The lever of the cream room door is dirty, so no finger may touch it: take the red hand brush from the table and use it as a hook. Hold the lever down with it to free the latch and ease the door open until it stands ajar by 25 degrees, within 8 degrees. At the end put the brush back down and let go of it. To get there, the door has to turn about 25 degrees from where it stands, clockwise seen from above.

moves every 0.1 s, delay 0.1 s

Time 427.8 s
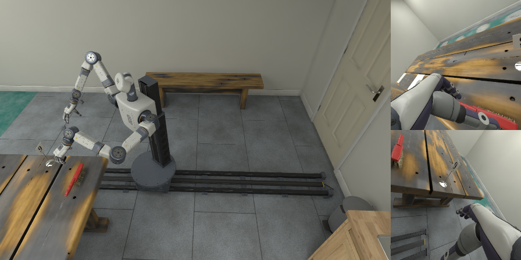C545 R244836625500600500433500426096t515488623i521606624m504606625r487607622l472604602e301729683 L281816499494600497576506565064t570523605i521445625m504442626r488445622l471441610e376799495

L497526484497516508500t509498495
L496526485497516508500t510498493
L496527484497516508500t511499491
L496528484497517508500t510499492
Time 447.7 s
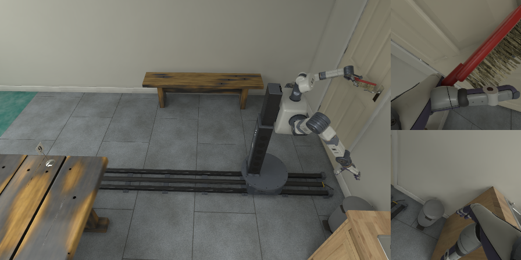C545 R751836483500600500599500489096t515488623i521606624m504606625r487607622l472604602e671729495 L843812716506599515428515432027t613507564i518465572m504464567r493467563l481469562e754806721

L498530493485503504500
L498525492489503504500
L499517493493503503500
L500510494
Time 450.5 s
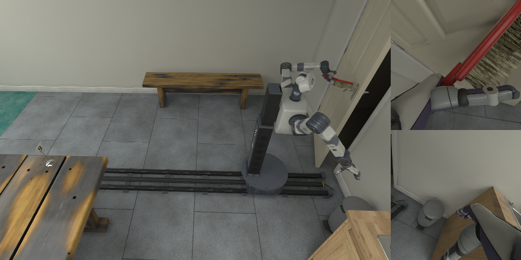C545 R751836483500600500599500489096t515488623i521606624m504606625r487607622l472604602e671729495 L808825731499599487411493455027t613507564i518465572m504464568r494467564l482469563e706790745

L474503519503509501500
L477503518503509501500
L481503515504508502500
L484502513504507502500
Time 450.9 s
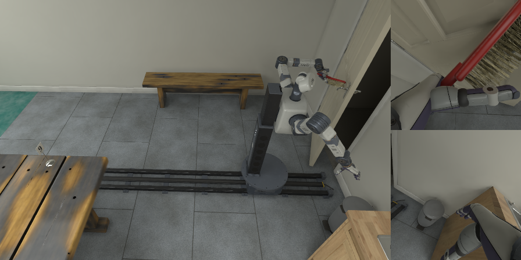C545 R751836483500600500599500489096t515488623i521606624m504606625r487607622l472604602e671729495 L798825738498599487408494462027t613507564i518465572m504464568r494467564l482469563e693776745

L486502510504506501500
L488502508504506501500
L490503506
L493502505505504501500
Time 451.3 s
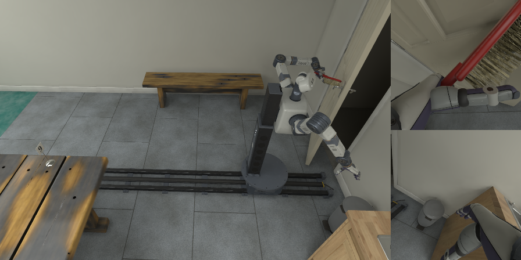C545 R751836483500600500599500489096t515488623i521606624m504606625r487607622l472604602e671729495 L793825743498599487406494467027t613507564i518465572m504464568r494467564l482469563e688772744

L498496503506503499500
L501489503508501497500
L504479502511499493500
L505471503513497490500
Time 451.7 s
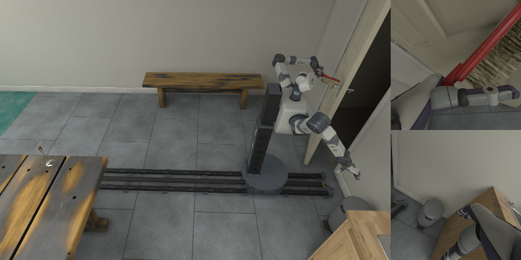C545 R751836483500600500599500489096t515488623i521606624m504606625r487607622l472604602e671729495 L792823745500599490406496467027t613507564i518465572m504464568r494467564l481469563e686771743

L505466501514496487500
L504465500513496486500
L504464498512497485500
L503464497511497486500
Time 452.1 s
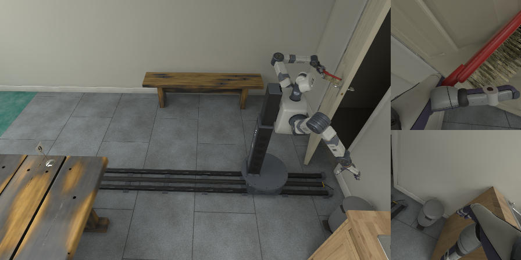C545 R751836483500600500599500489096t515488623i521606624m504606625r487607622l472604602e671729495 L794811747515599505409516462027t613507564i518465572m504464567r493467563l481469562e681767741

L501464494510497486500
L500463492509498486500
L497456494507499488500
L493451498505499491500
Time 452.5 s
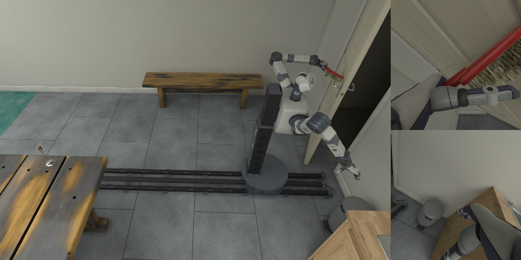C545 R751836483500600500599500489096t515488623i521606624m504606625r487607622l472604602e671729495 L795797746532593520415537463027t613507564i518465572m504464568r493467564l480469562e676764739

L480457508502500495500
L466472517501502497500
L455487525499504499500
L450495528499504500500
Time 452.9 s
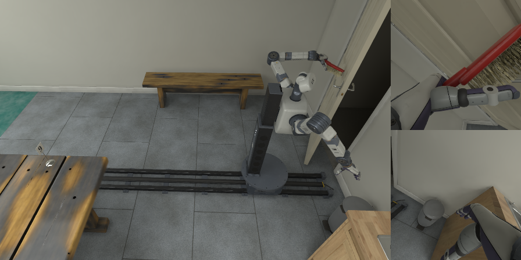C545 R751836483500600500599500489096t515488623i521606624m504606625r487607622l472604602e671729495 L789782748539588525418546465027t613507564i518465572m504464568r493467564l480469562e667762736

L450500529498504500500
L451501528498504500500e461526487
L451501529498504500500e468543494
L454500527499504501500e475543496
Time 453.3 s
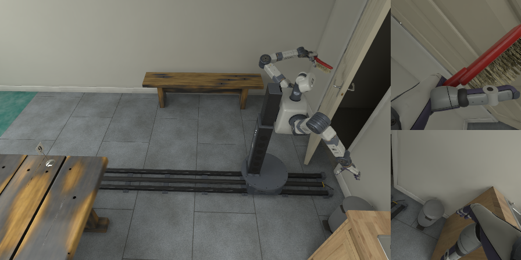C545 R751836483500600500599500489096t515488623i521606624m504606625r487607622l472604602e671729495 L770781758541588522417546470027t613507564i518465572m504464568r493467564l480469562e650767729

L469500518
L487500507499501501500
hold
hold
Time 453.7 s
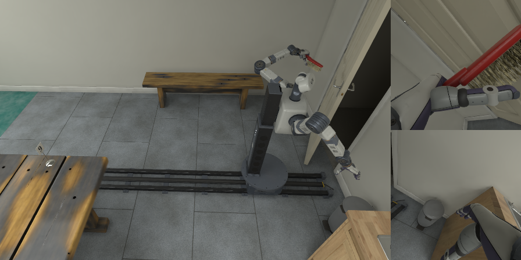C545 R751836483500600500599500489096t515488623i521606624m504606625r487607622l472604602e671729495 L757781766542589520416546473027t613507564i518465572m504464568r493467564l480469562e643778727

hold
B500500499
B499500496
B498500492
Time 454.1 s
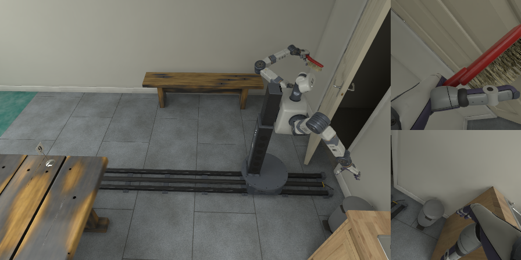C545 R751836483500600500599500489096t515488623i521606624m504606625r487607622l472604602e671729495 L757781766541589520415545472027t613507564i518465572m504464568r493467564l480469562e643778727

B497500488
B495500484
B494499480
B492499476
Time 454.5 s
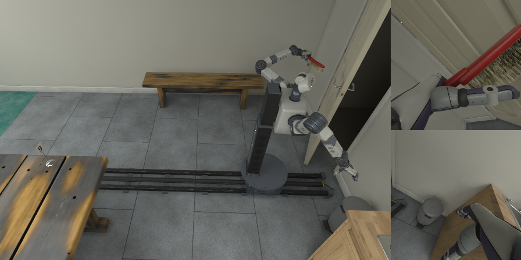C545 R746836481500600500599500486096t515488623i521606624m504606625r487607622l472604602e666729495 L761781763542589519414545475027t613507564i518465572m504464568r493467564l480469562e646778728

L499498499499500499500 B491499472
B489499467
B487498463
B485497459
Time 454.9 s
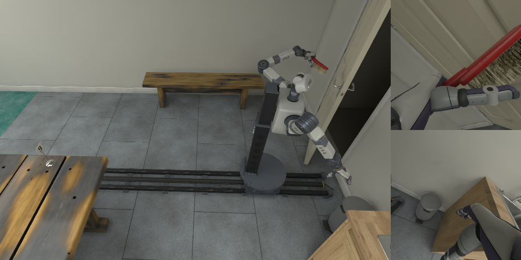C545 R732836475500600500598500478096t515488623i521606624m504606625r487607622l472604602e653729496 L770781755543589515413546482027t613507564i518465572m504464568r493467564l480469562e652778730

L499499499 B483496456
B480495453
B477494449
B474492446
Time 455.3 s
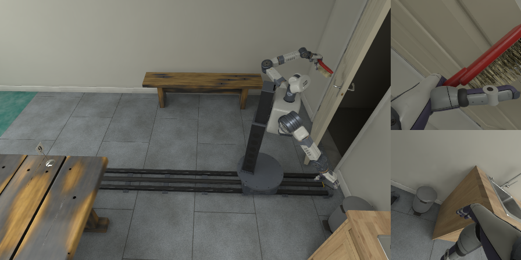C545 R707836468500600500594500466096t515488623i521606624m504606625r487607622l472604602e632729499 L781781741545589509411546493027t613507564i518465572m504464568r493467564l480469562e660778731

B471489442
B468487439
B466485437
B464481434
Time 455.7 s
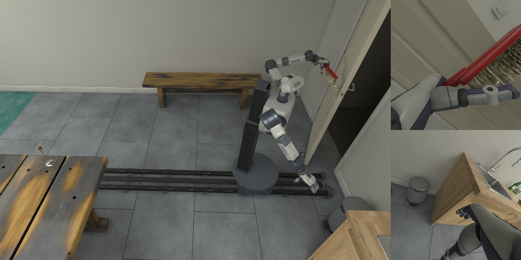C545 R671836462500600500587500451096t515488623i521606624m504606625r487607622l472604602e602729505 L788781719546589502411546508027t613507564i518465572m504464568r493467564l480469562e668778730

B461477431
B458473428
B456469426
B456465425
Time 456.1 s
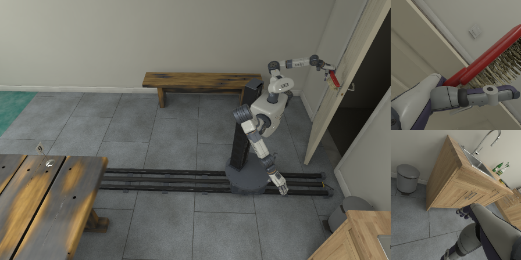C545 R623836461500600500576500435096t515488623i521606624m504606625r487607622l472604602e563729517 L789782689545589493415545525027t613507564i518465572m504464568r493467564l480469562e673778723

B455460423
B455454420
B455449418
B456445418
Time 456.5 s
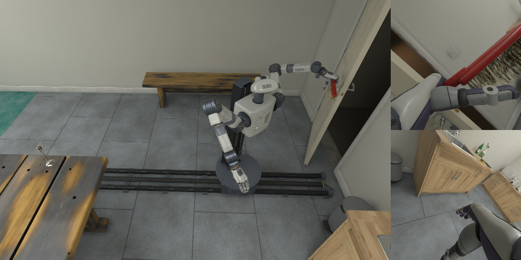C545 R565836467500600500559500419096t515488623i521606624m504606625r487607622l472604602e519729534 L778782652542589483422545544027t613507564i518465572m504464568r493467564l480469562e673778711

B459440417
B462436417
B464433416
B467428413
